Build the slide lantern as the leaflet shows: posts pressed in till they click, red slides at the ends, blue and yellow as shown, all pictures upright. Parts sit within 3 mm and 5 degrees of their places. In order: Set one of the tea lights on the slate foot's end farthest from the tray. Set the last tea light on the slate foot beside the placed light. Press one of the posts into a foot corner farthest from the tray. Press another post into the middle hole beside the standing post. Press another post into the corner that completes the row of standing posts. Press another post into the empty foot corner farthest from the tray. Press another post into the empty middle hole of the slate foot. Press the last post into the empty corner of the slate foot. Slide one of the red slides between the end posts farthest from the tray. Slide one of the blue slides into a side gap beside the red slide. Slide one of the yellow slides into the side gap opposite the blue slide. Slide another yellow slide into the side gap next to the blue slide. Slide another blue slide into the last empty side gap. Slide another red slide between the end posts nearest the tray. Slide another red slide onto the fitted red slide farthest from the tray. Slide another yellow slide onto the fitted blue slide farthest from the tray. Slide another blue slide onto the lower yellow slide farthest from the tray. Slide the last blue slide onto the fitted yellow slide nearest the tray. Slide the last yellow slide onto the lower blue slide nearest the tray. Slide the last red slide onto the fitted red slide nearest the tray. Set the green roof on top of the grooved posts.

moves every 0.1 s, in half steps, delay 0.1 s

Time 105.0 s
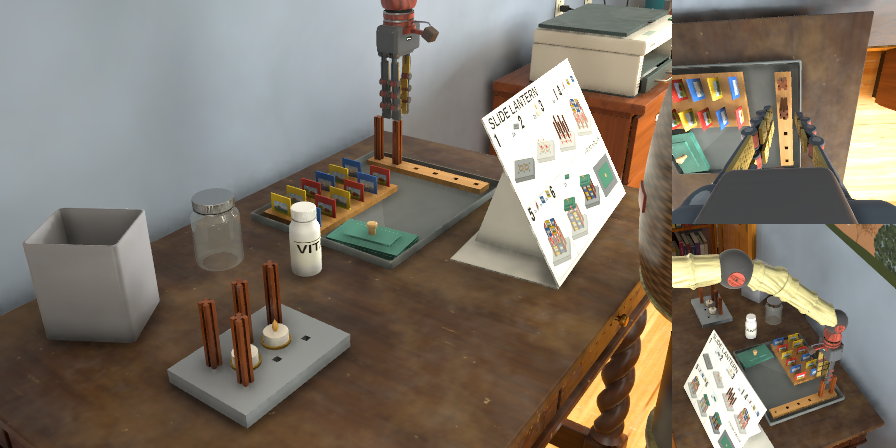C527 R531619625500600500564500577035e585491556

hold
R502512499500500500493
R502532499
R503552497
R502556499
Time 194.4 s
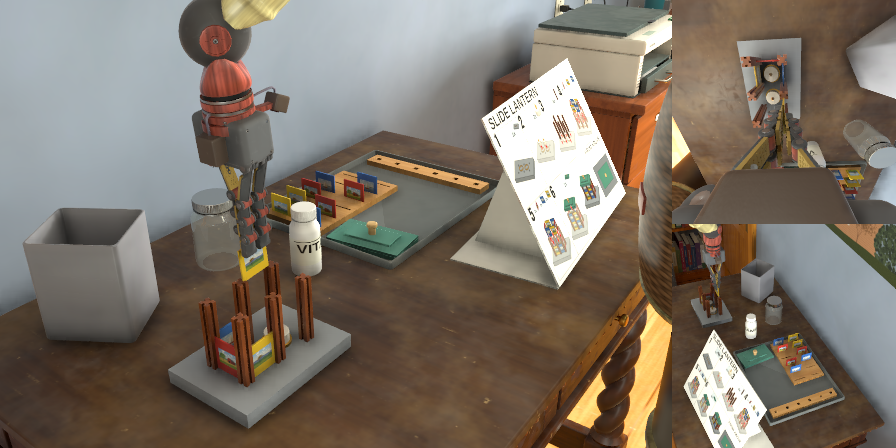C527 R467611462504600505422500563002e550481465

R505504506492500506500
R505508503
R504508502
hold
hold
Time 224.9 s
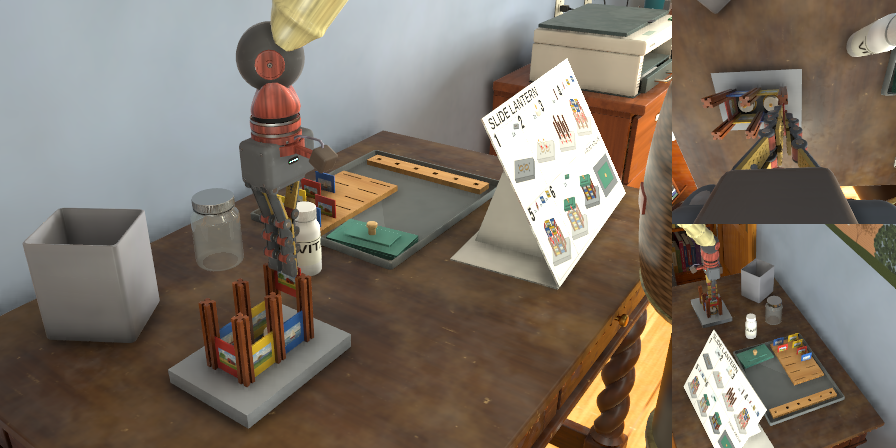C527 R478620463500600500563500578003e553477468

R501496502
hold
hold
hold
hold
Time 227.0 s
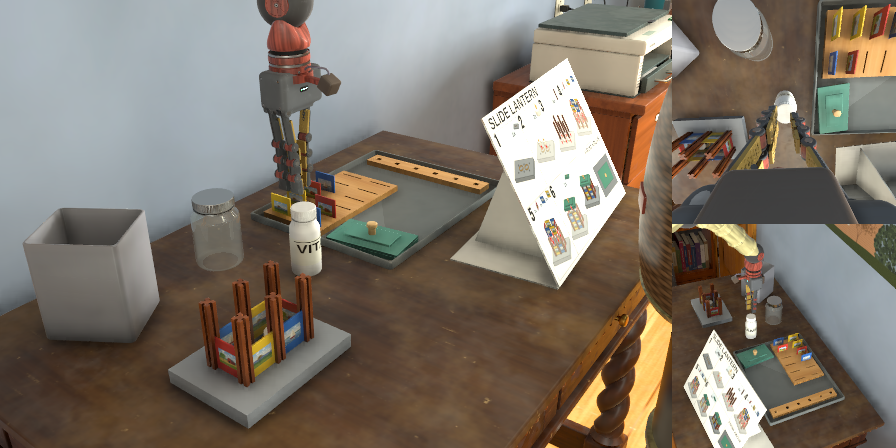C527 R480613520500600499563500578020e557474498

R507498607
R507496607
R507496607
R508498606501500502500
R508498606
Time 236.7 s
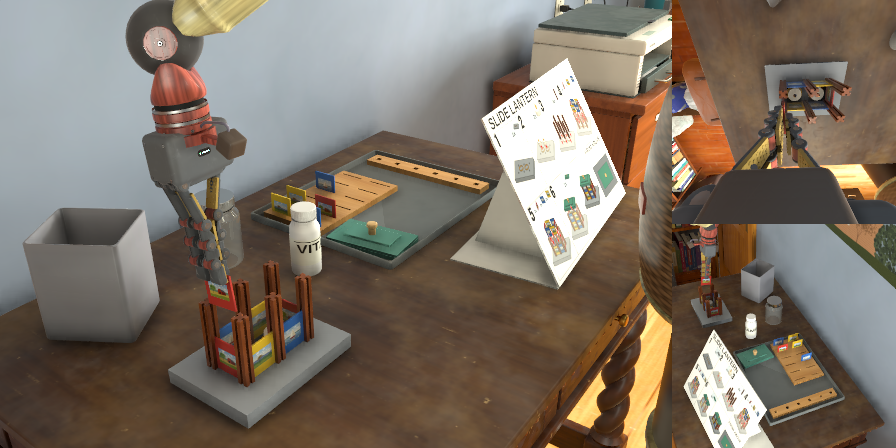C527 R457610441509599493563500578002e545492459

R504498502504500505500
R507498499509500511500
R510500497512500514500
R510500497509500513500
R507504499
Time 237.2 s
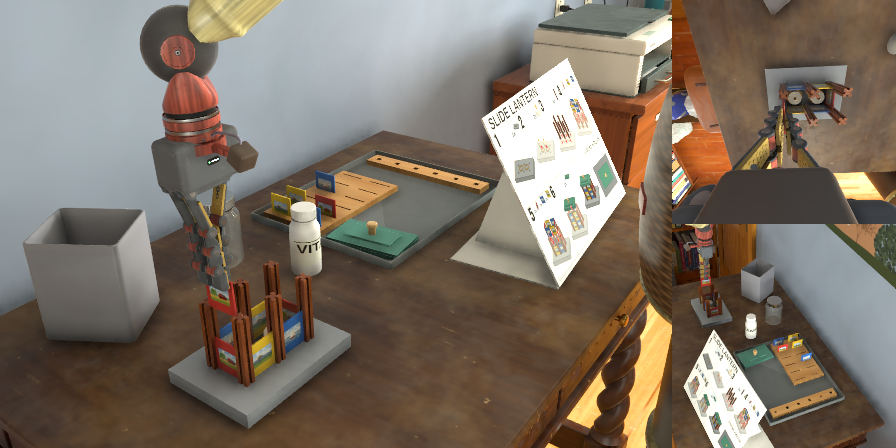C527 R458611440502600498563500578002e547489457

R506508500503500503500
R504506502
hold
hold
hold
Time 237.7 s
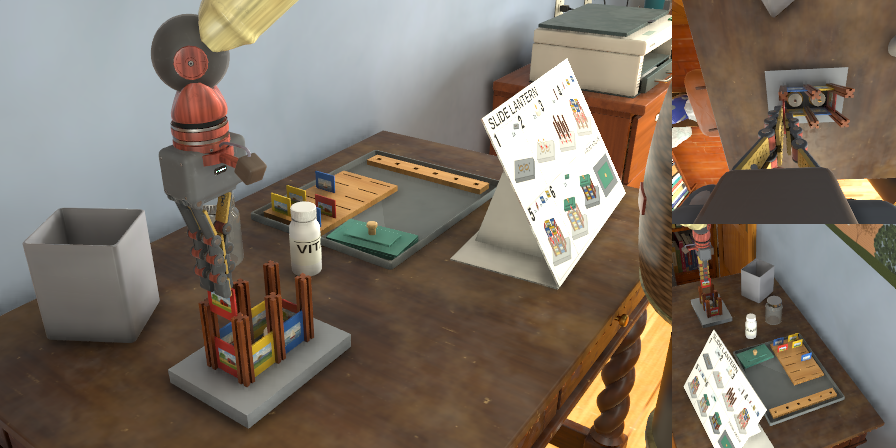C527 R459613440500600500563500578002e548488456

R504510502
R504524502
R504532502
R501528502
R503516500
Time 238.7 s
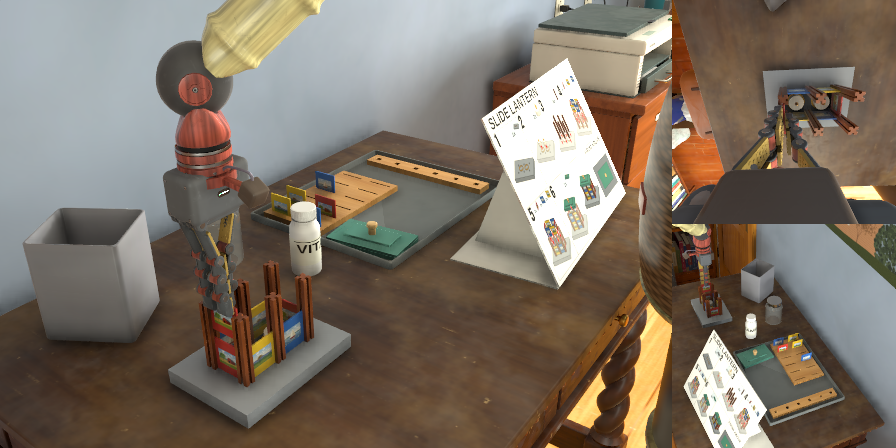C527 R459620440500600500563500578002e547493456

R504496502500500500500
hold
hold
hold
R501496502
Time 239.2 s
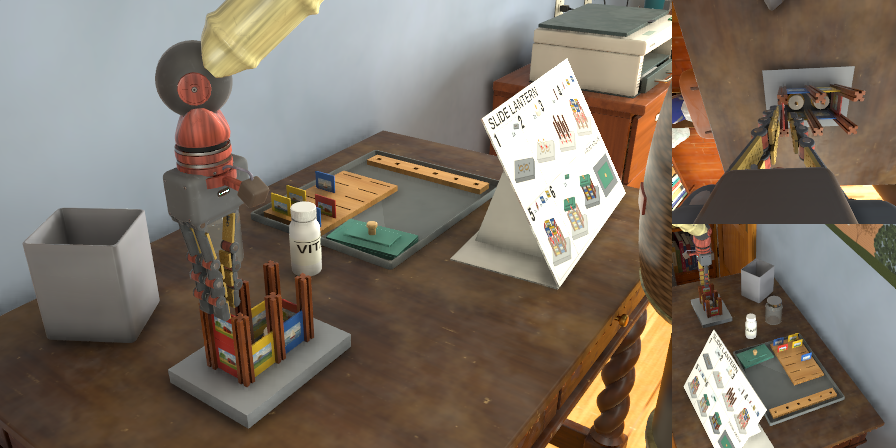C527 R459620440500600500563500578020e546493456

hold
hold
hold
R504478505
R506464513
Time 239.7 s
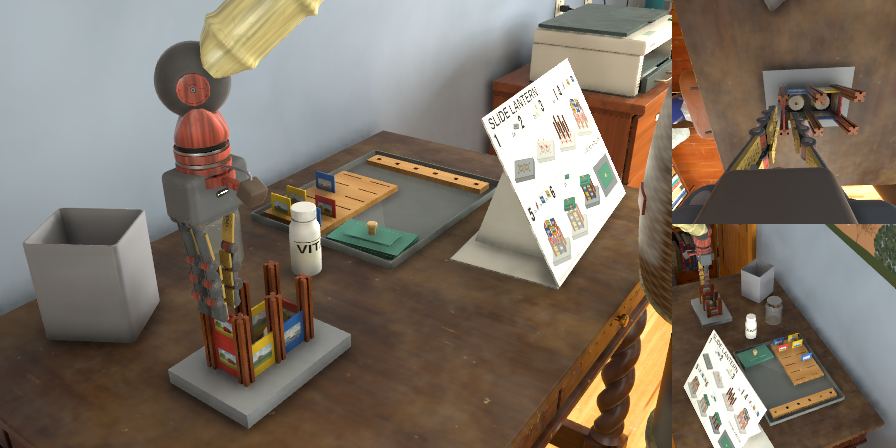C527 R459620440500600500563500578020e546493456

R509458542
R514464575
R516476599
R517490609
R517498609
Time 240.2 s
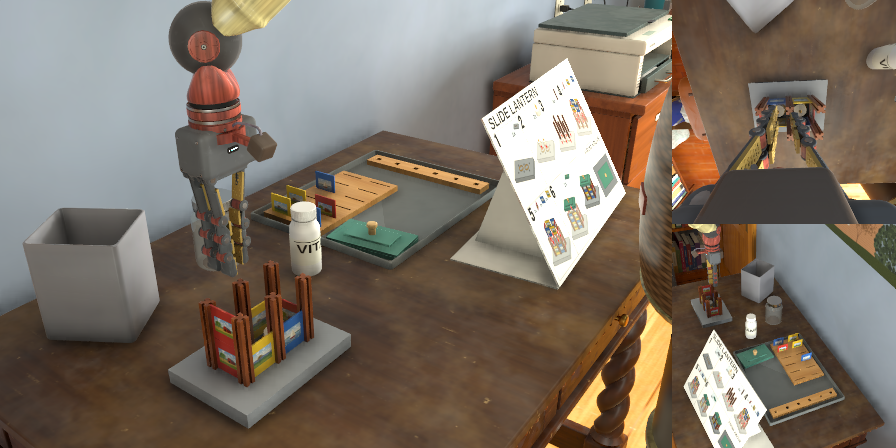C527 R461612457500600500563500578020e548484464

R518496608
R518494608
R519496609
R517496609
R517496609
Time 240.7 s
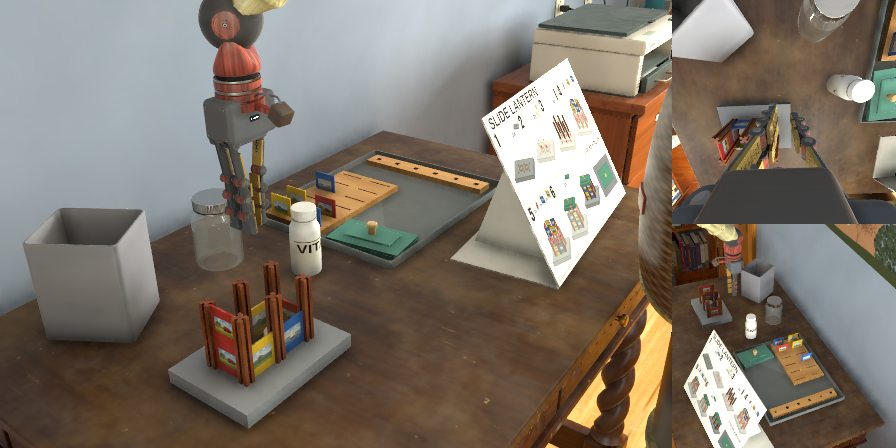C527 R465612486500600499563500578020e550481479

R518496611
R518496611
R517496609
R517496609
R517496609
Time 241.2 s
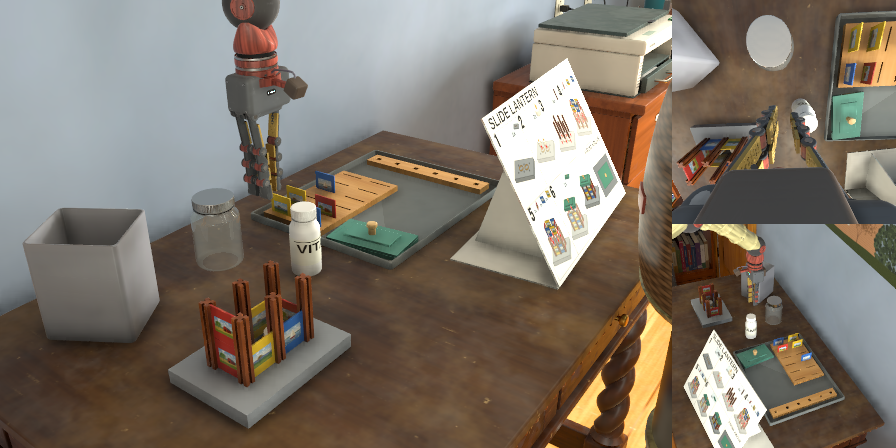C527 R468612516500600499563500578020e552481495

R517496609
R518496608
R518498608
R517496609501500502500
R517500609
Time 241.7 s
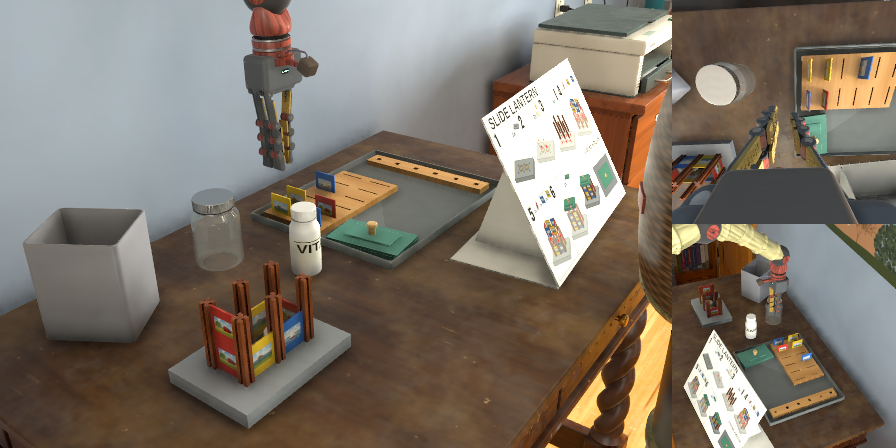C527 R472613545500600499563500578020e554485511

R517510606
R519530599
R513552583
R512572563
R507574536
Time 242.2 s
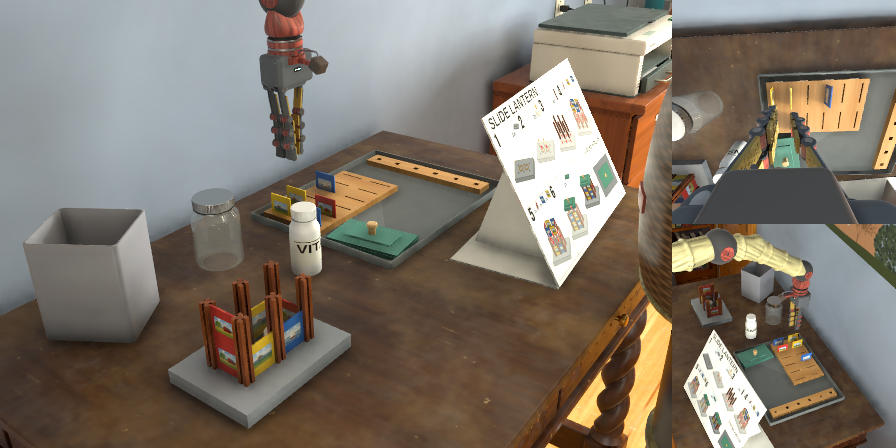C527 R475621571500600499563500578020e556497526

R506564516
R501540502
R502522496
R502506496501502502500
hold
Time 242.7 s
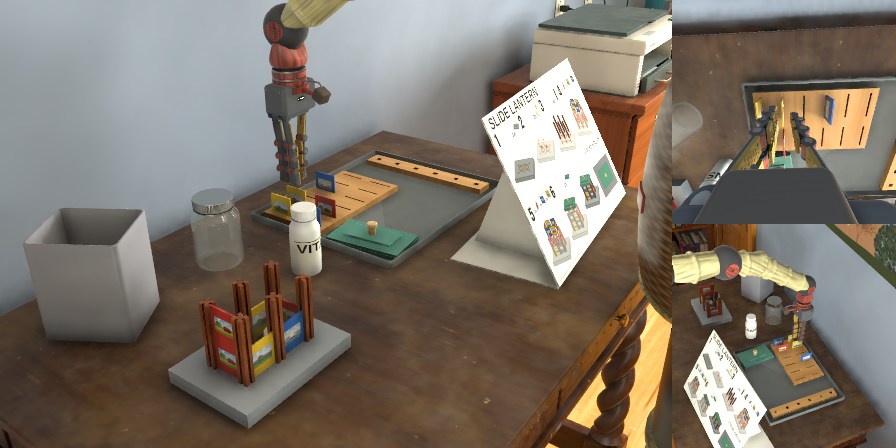C527 R476634575500600500563500578020e555511529

hold
hold
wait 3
R500496494
R501496492
hold
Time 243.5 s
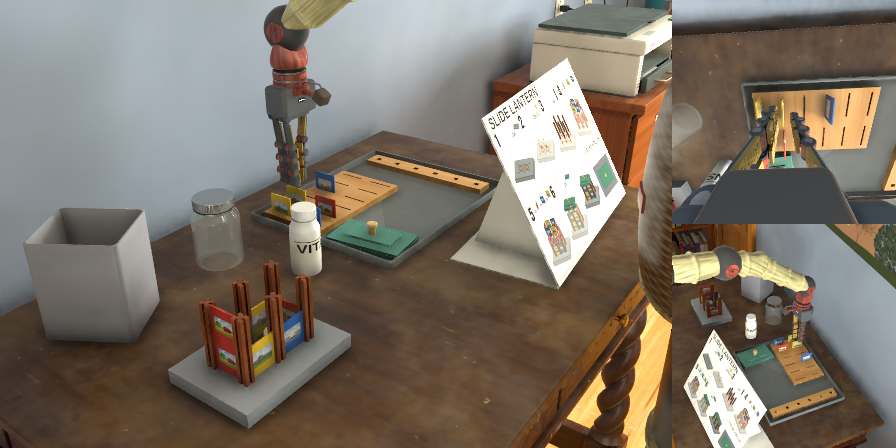C527 R476635575500600500564500577020e555512529

R503496497
hold
hold
R503506497
R503520497
R504528499
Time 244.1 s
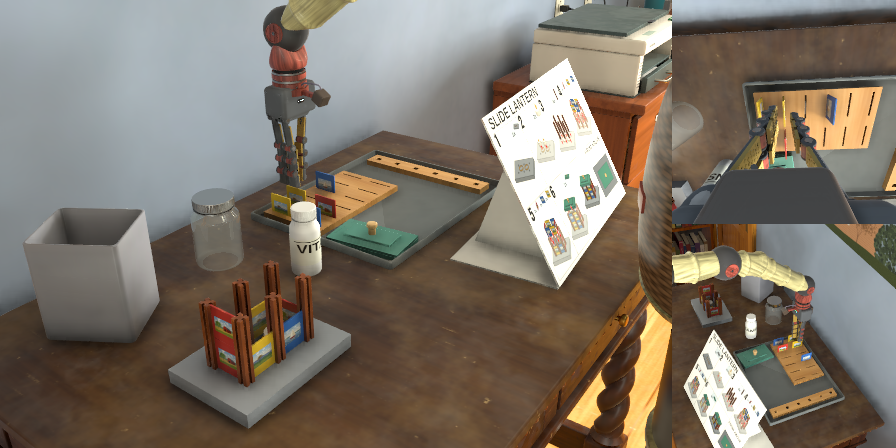C527 R476635574500600500564500577020e555512529

R503522500
R502510499
R503500497
R503496497
R503496497500500500480
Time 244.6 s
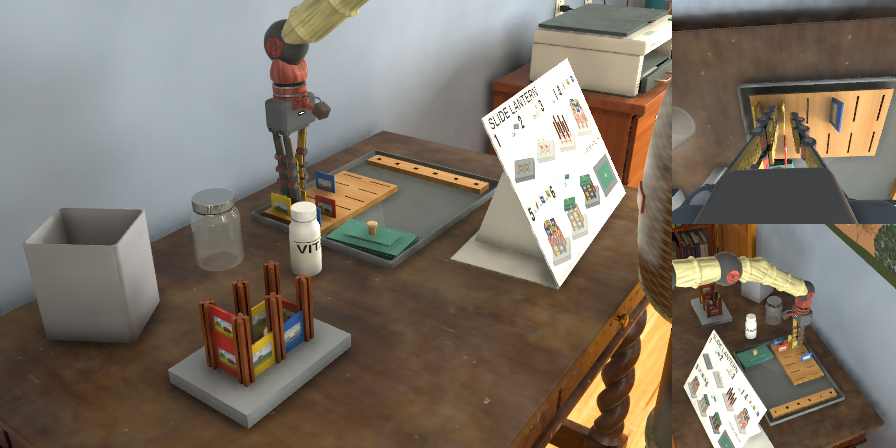C527 R476641575500600500564500577020e555517529

hold
hold
hold
hold
hold
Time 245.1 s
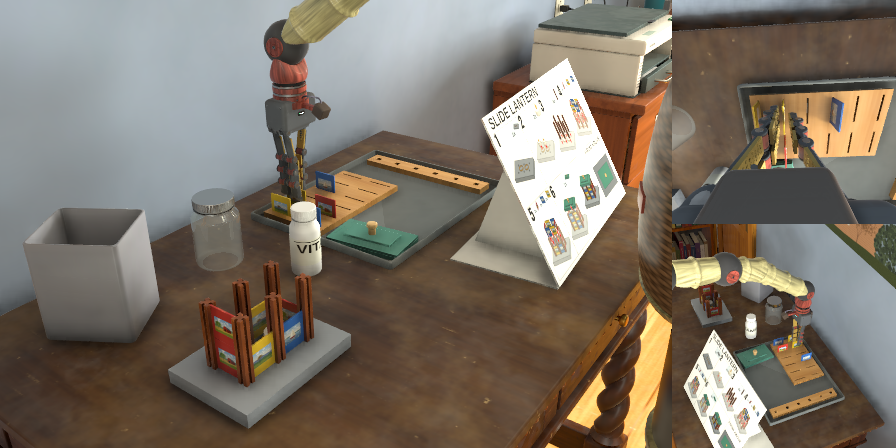C527 R476641575500600500564500577011e555518529

hold
hold
R503480497
R503458497
R503426497
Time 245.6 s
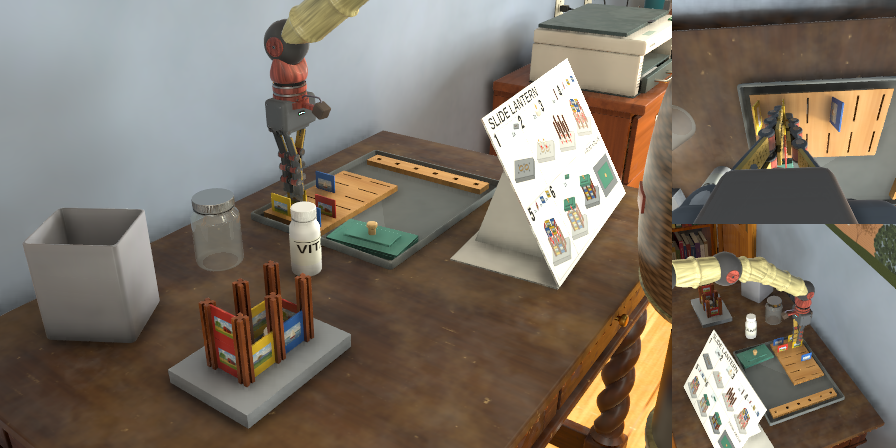C527 R476640575500600500564500577002e555517529

R503406497
R502392493
R500390484
R497396469500496500500
R494408453500492497500
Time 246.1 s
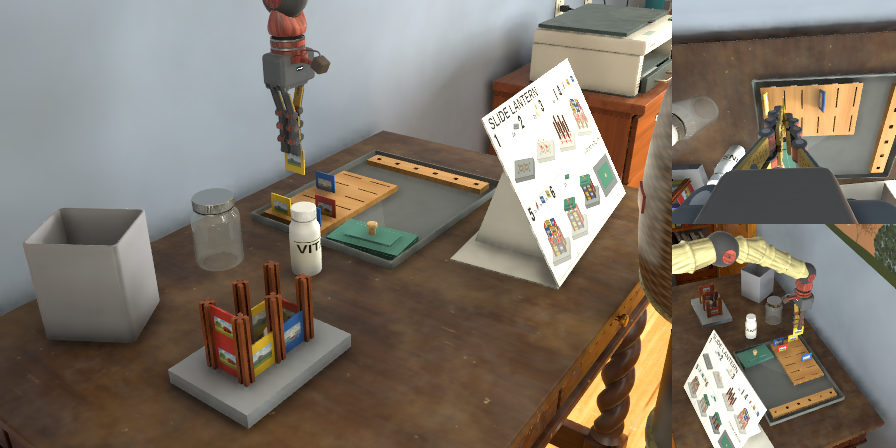C527 R476617573499600500564500577002e557496527

R492430438500482497500
R491450431499470496500
R491470421499464496500
R486480412500462497500
R487488404500462497500
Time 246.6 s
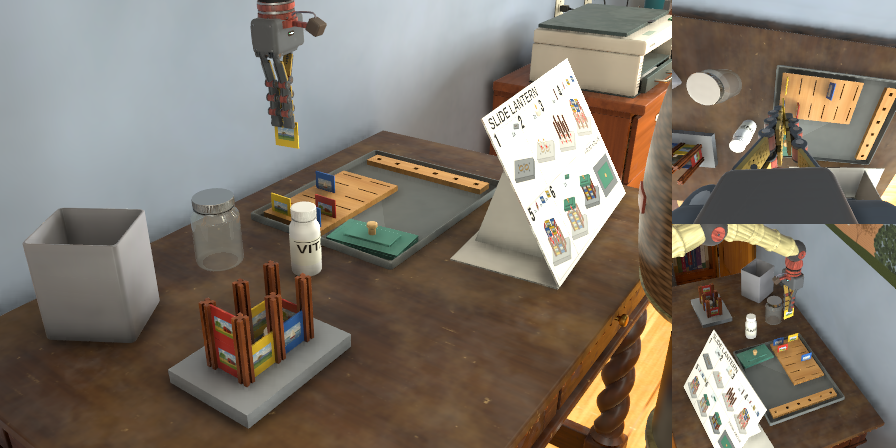C527 R473601557501600500547499588002e557482518

R487492398500462497500
R487496395499462496500
R487496395499462496500
R486496397500464497500
R487496398499464498500
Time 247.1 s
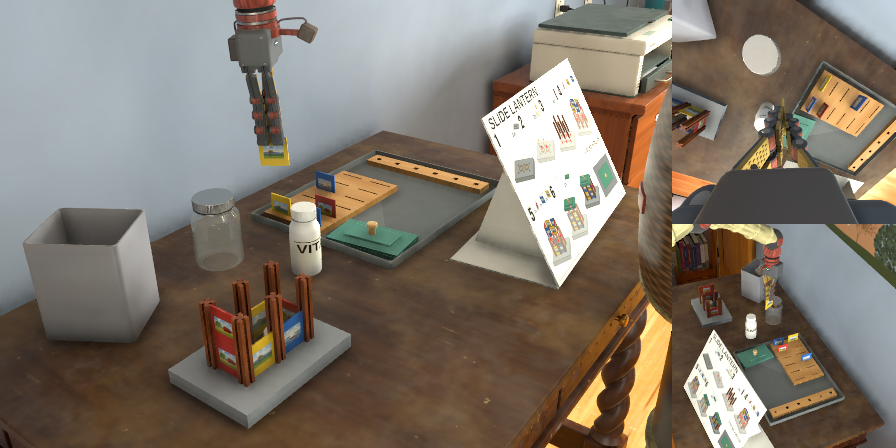C527 R469599530505600502513497599002e554477503

R487496398497462497500
R487496398499462496500
R485498399500464497500
R485498399499464498500
R485496399499462498500
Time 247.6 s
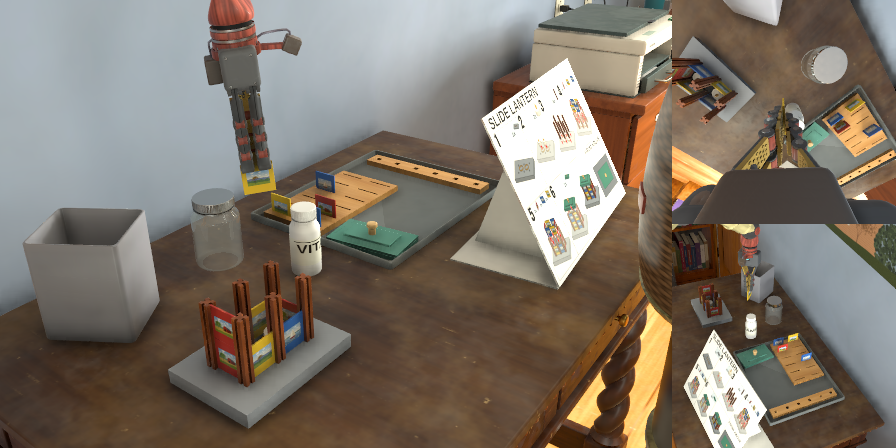C527 R464600502506600505479497598002e551477487

R487494398499462498500
R487496398499464496500
R487496398499464496500
R487498401500462497500
R487496401499462498500
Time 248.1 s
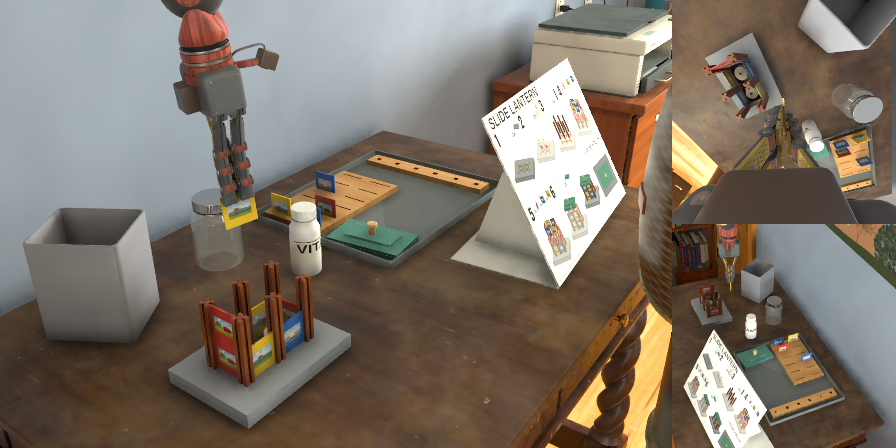C527 R460600475508599507447498585002e548481472

R488500405499464498500
R488508415499466498500
R494526440499476498500
R497538466497488500500
R502534487498496501500
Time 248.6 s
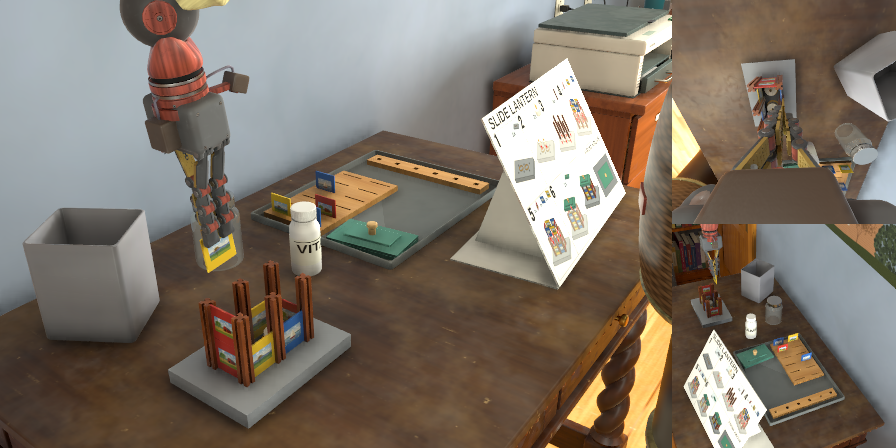C527 R456602451508599510423500564002e546488459

R503518497
R504504502
R506500500
hold
hold
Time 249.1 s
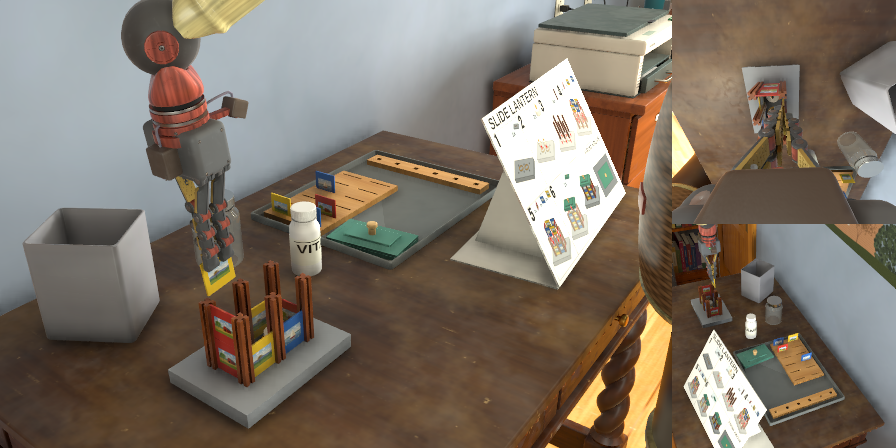C527 R456608449507599509422500563002e545492458

hold
hold
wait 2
R504494505
R505494506
hold
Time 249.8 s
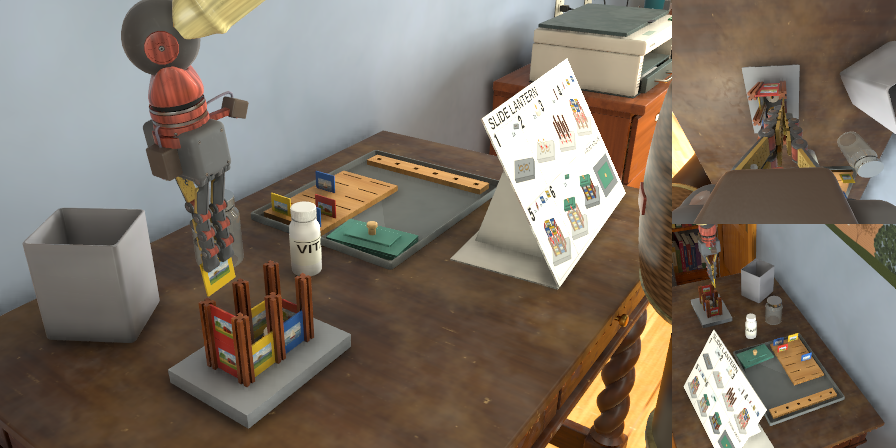C527 R456608449507599509422500563002e545492458

R505496503
hold
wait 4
R506500500
R506504500
R506506500
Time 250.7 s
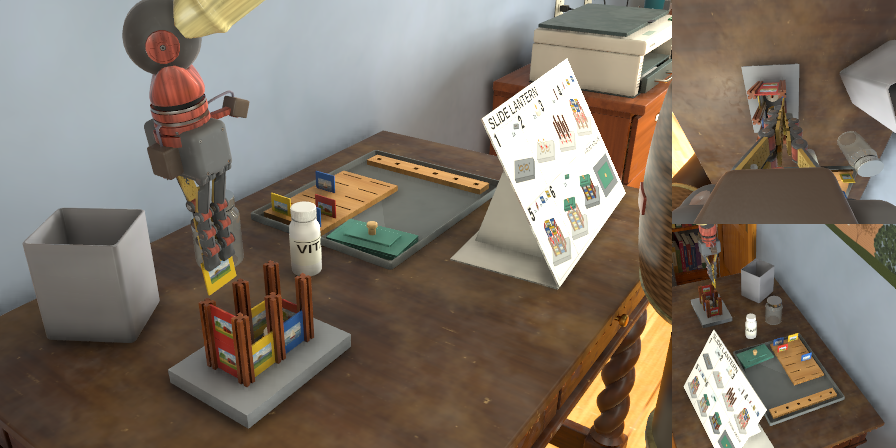C527 R456608450507599509422500563002e545492458

R503504500500500500500
R502500499
R502498499
R504498502495500504500
R507500505489500509500
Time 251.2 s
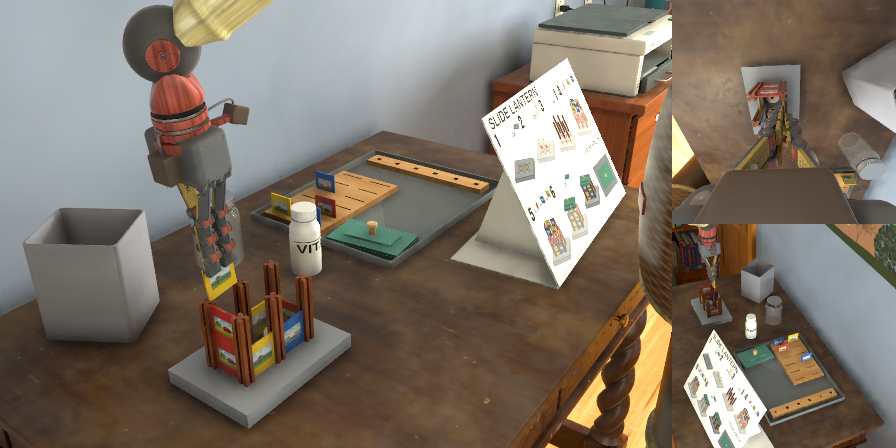C527 R456610449508599510422500563002e545494457

R508498506486500512500
R508500506488500510500
R507504505492500506500
R505508503
R504504502
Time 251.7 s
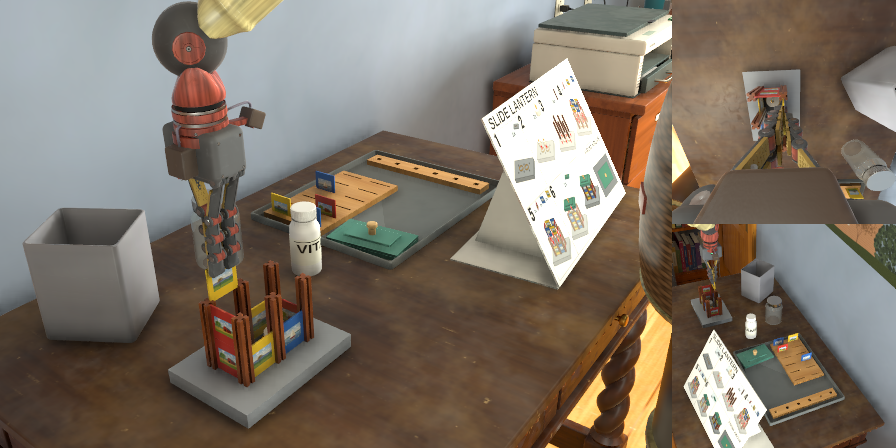C527 R457612450500600501422500563002e547487461

hold
R504496502
hold
R504498502
R503510503
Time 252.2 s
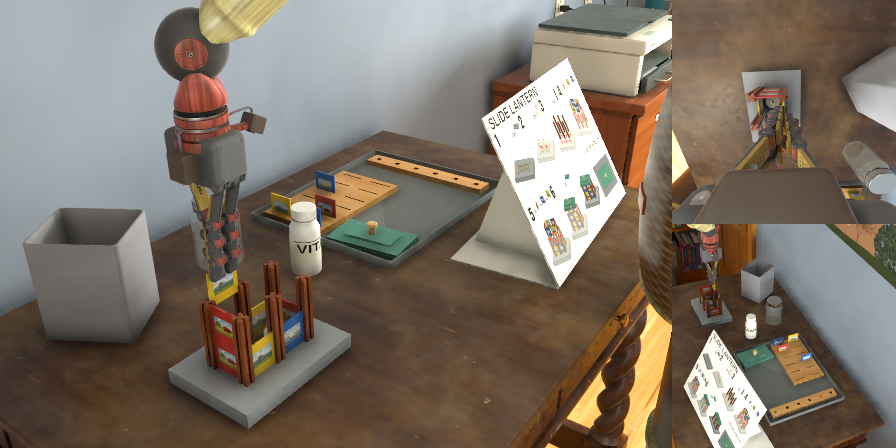C527 R457613450500600500422500563002e547488461

R503522503
R504530502
R503526500
R503512500
R504500502
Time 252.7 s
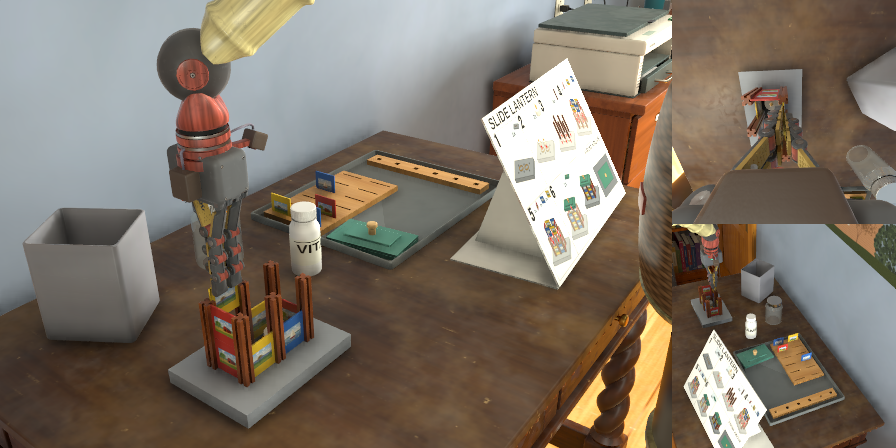C527 R457619451500600500422500563002e546492461

hold
R504496502
hold
hold
hold
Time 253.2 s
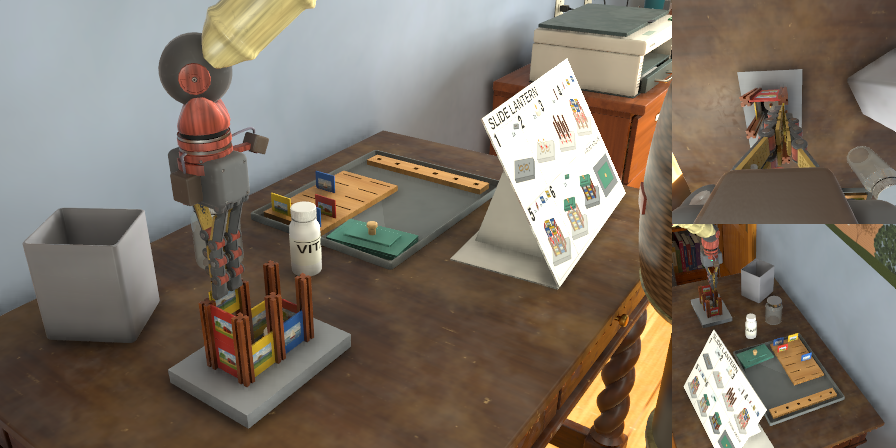C527 R457620451500600500422500563002e546493461

R503496500
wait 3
R503496500500500500514
hold
hold
R503496503
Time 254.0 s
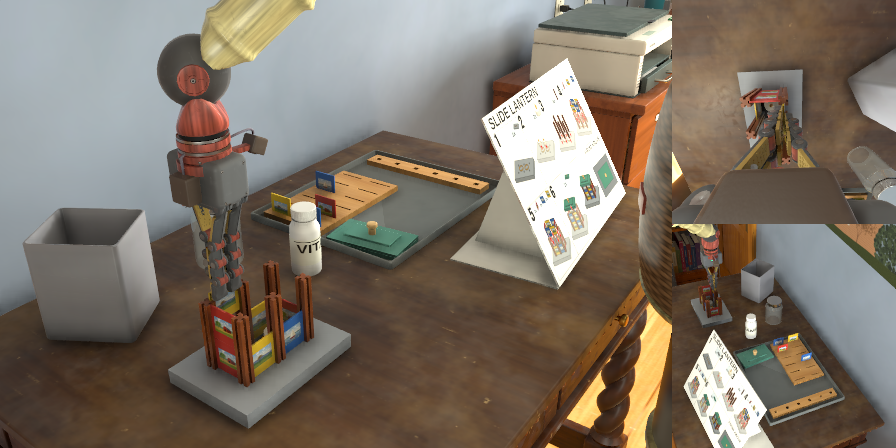C527 R457620450500600501422500563002e546493461

hold
hold
hold
hold
hold
hold
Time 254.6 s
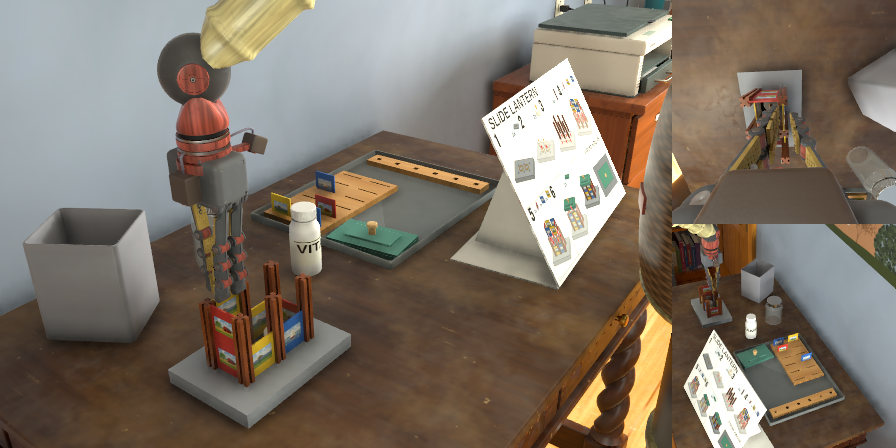C527 R457620451500600500422500563019e546493461

R505482503
R508466512500502500500
R510456539500512500500
R518460571500524500500
R525476594500530500500
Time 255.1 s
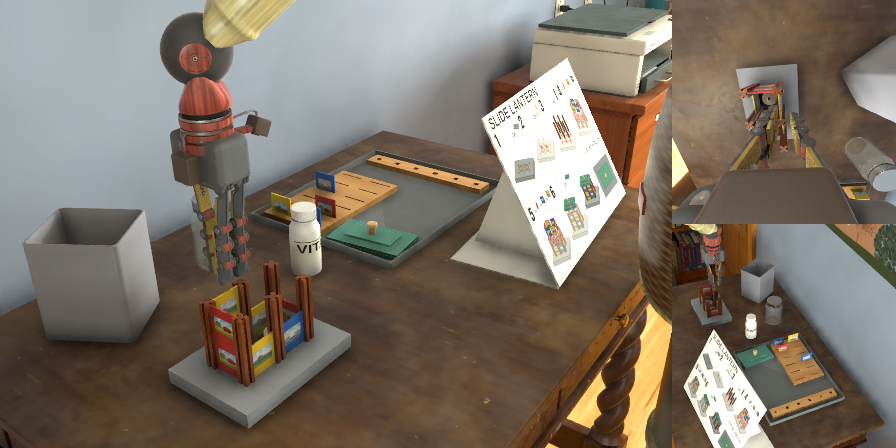C527 R458614456500600501426500567020e547488463

R528490604500532500500
R528496607500534500500
R528496607500536500500
R528496607500536500500
R528496607500534500500
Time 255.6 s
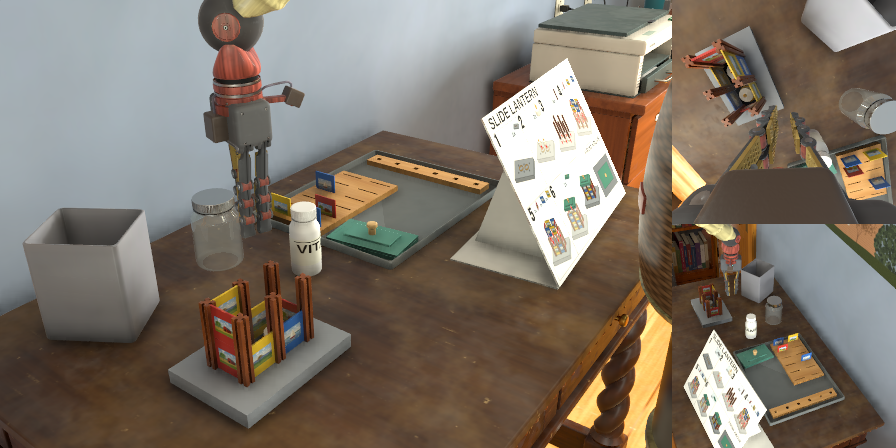C527 R465613484500600500451500587020e550481478

R531496608502534499500
R528496607502534499500
R528496607502534499500
R528498607500534500500
R528496607501534502500
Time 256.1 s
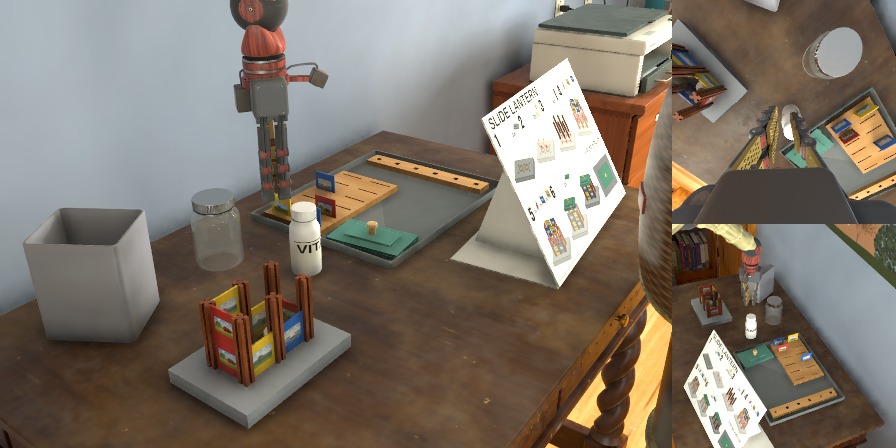C527 R472613513500600500481500598020e553478494

R528496607503534500500
R528496607502534499500
R528496607500534500500
R529496609500534500500
R529496609500534500500
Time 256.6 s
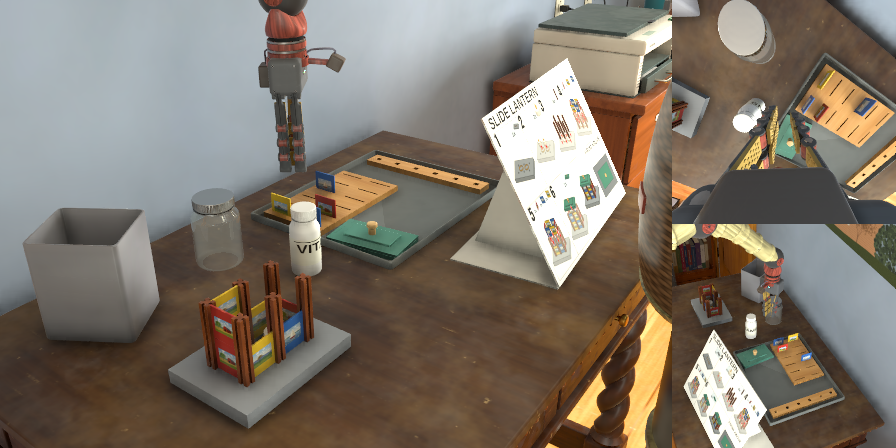C527 R479613542500600499513501599020e557479509

R528496607503536500500
R528498607503536500500
R525496607501534502500
R527502603500534500500
R526514596502536499500
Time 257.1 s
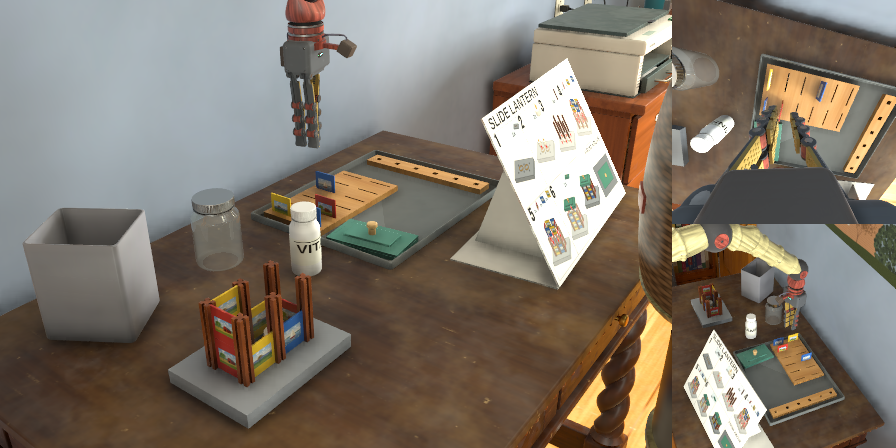C527 R485613571499600499544501590020e561484525

R523528586502536499500
R520552570503526500500
R514568554501514502500
R512574532501506502500
R504564515
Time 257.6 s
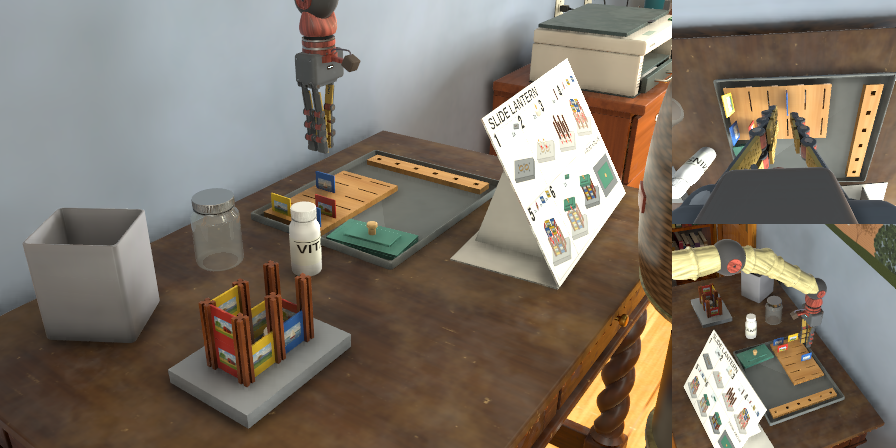C527 R490626591500600499563501577020e563500537

R504542502
R503522497
R502506496
hold
hold
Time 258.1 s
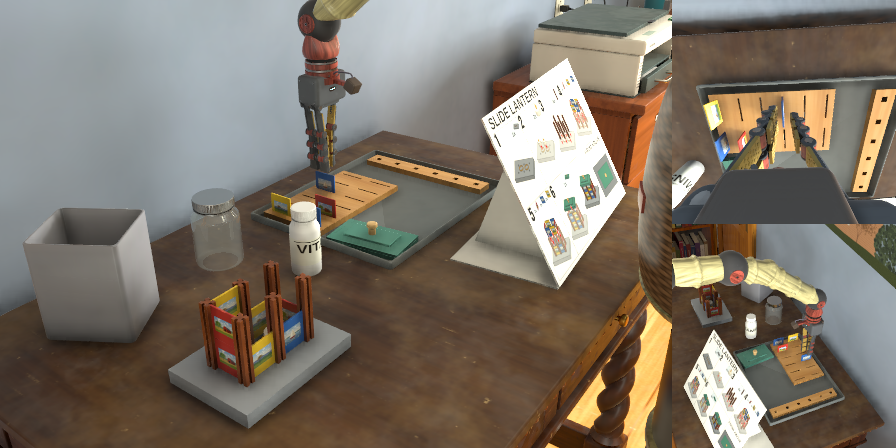C527 R490635592500600500564501577020e563509539

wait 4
R502494493
hold
hold
hold
R502510496
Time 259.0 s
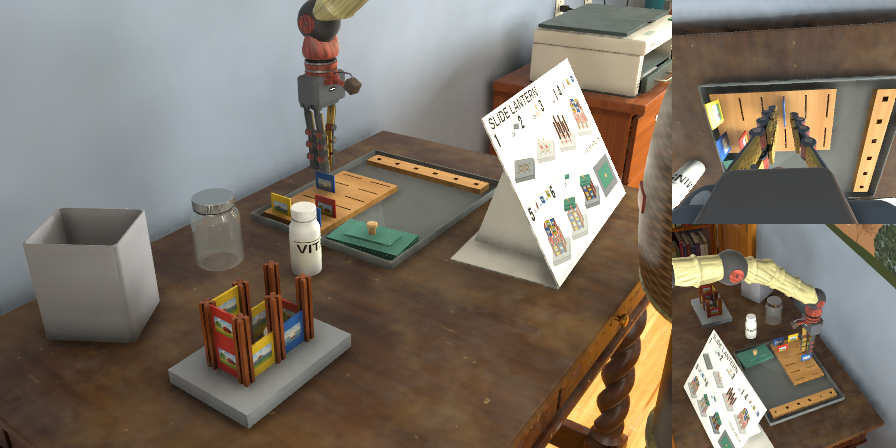C527 R490635592500600500564500577020e563508539

R502524496
R502528496
R500518497
hold
hold
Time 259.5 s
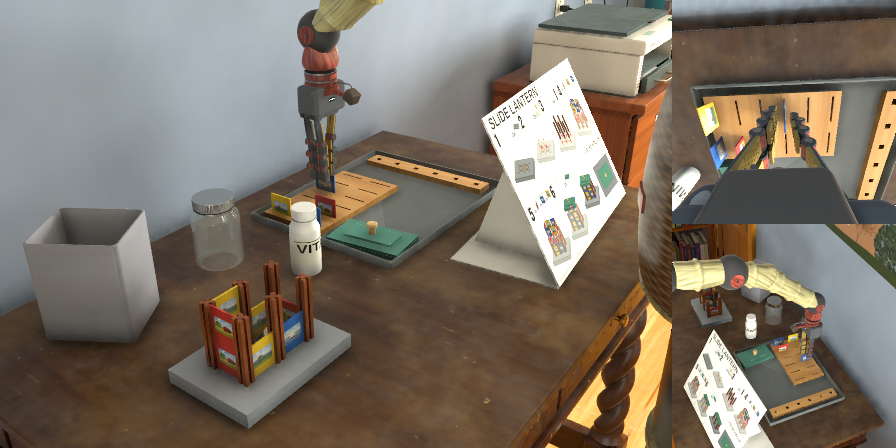C527 R490640592500600500564500577020e562513539

R503494497
R503496497500500500480
R503498497
hold
hold
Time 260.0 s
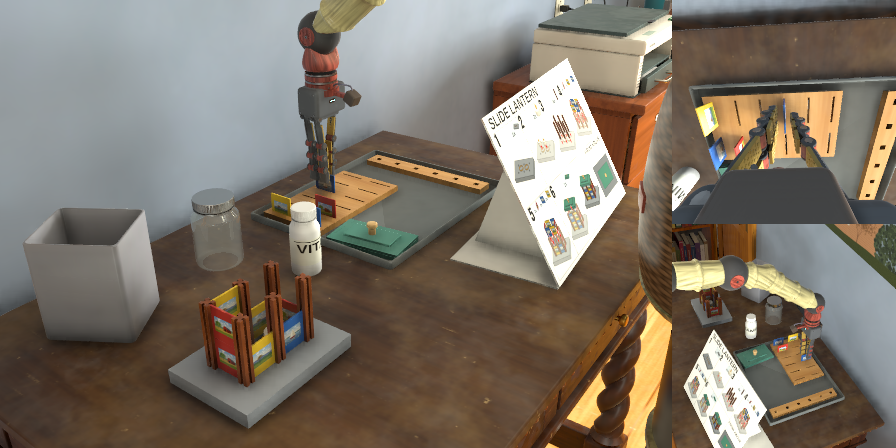C527 R490641592500600500564501577020e562514539

hold
hold
hold
hold
hold
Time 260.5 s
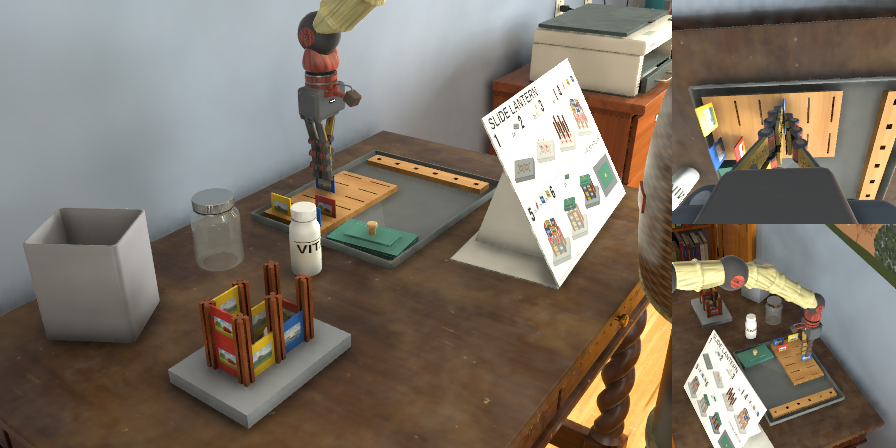C527 R490641592500600500564501577002e562514539

hold
hold
hold
R502478496
R502456496
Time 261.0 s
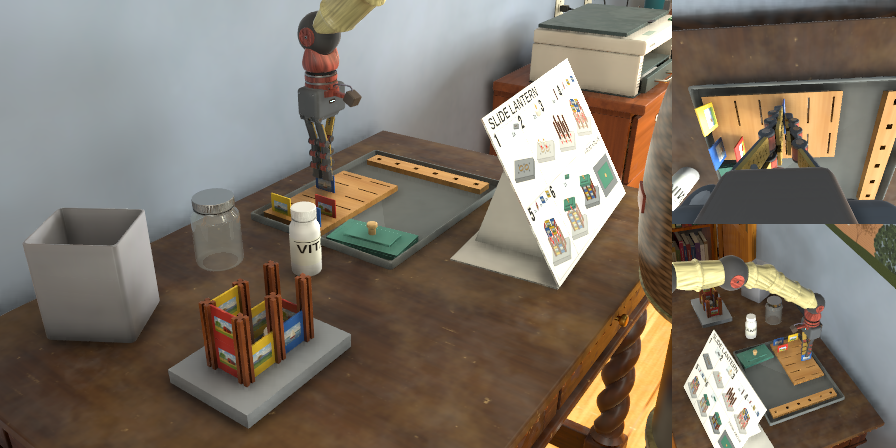C527 R490641592500600500564500577002e562514539

R503424497
R503402497
R501388492
R499386483
R496396464500496497500
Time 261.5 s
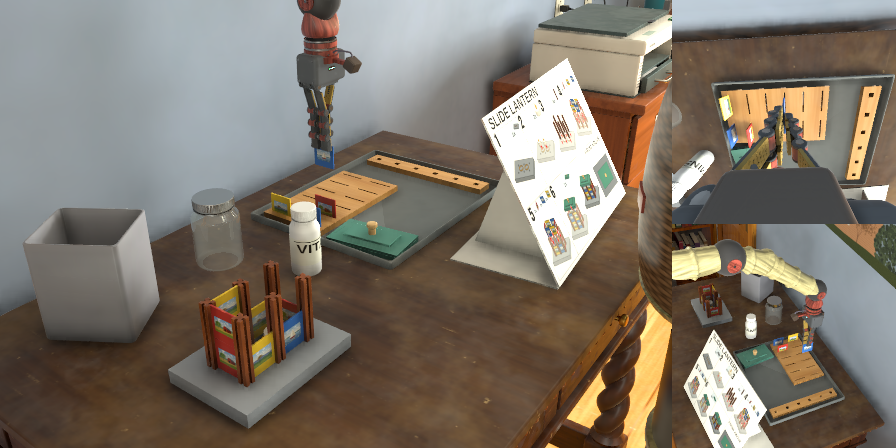C527 R490621591499600500564501577002e564497537

R493408443500490497500
R489430423500478497500
R489450410499468496500
R487472398499464496500
R486486391499464496500
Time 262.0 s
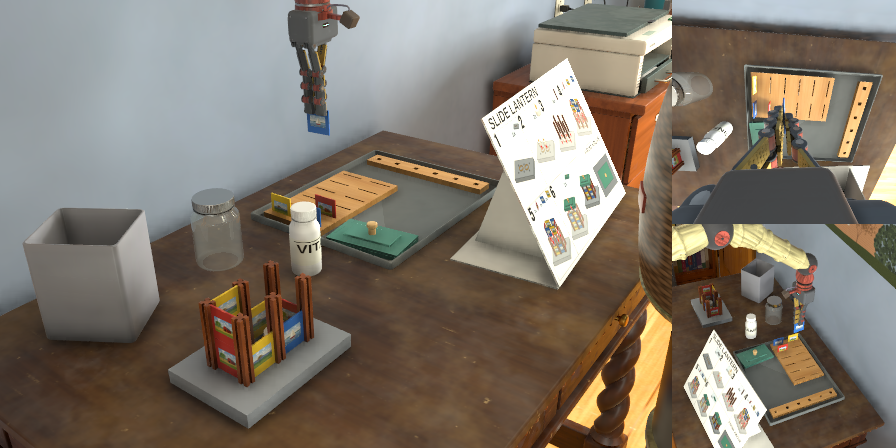C527 R488601575501600501551499586002e565478527

R485492387499466496500
R485494387500466497500
R486496388499466498500
R488496390499468498500
R488494390499468498500
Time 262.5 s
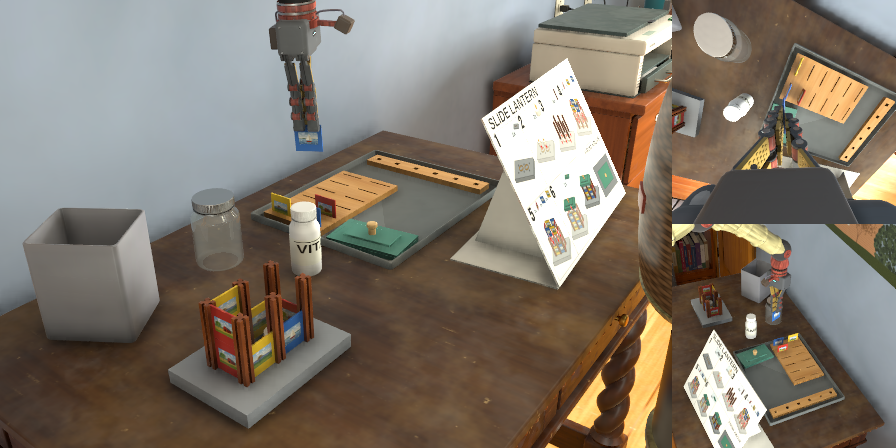C527 R483599546503600502521497598002e562470511

R486496388499466496500
R485498390499466496500
R485498392500468497500
R487496393499468498500
R489494391499468498500
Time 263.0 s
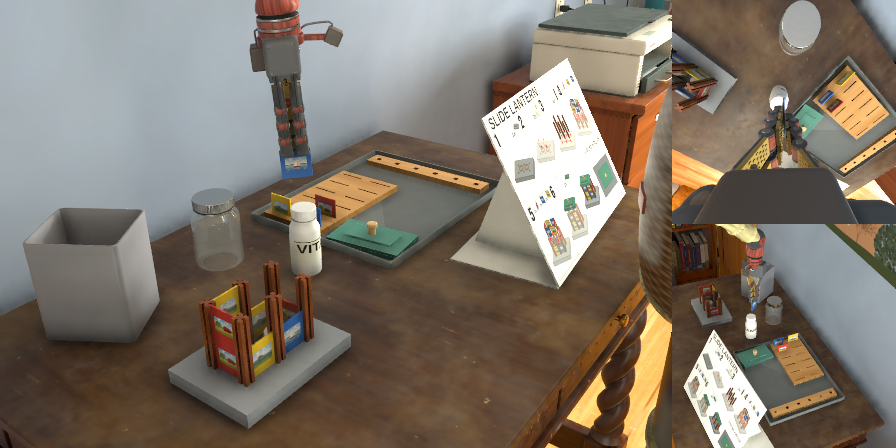C527 R479599516506600504491497600002e558468495

R486494391497468497500
R486496391497466497500
R485498392499466498500
R486496394499468498500
R487496393500468497500
